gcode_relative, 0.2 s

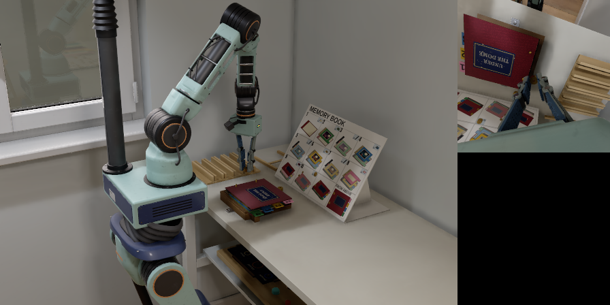R 405 212 109, 1 -1 -100, -52 85 -1, 18. Base. Camera -582 -1499 954, 44 82 -37, 88 -48 -1

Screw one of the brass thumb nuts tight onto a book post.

G91 G1 X-35.9 Y-21.8 Z11.2 A0.1 B0.0 C11.0 S0.0
